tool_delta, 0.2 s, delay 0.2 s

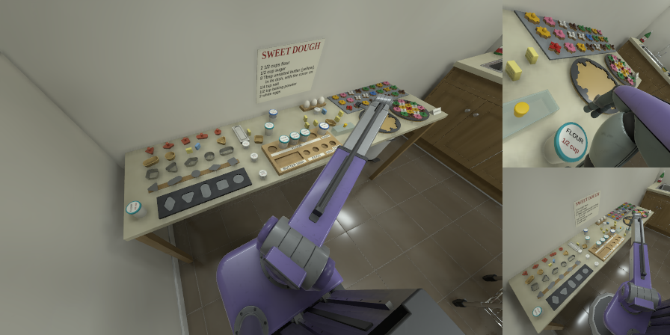R 645 626 759, 0 100 0, 72 0 70, 82, tips 15 -1 122, 24 95 122, 6 96 123, -9 31 78, -18 32 70. Base. Camera 722, 0 80 60, 100 0 0

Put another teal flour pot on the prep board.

R500500534500500502470t500515500i500484501m500482500r499501499l500501500
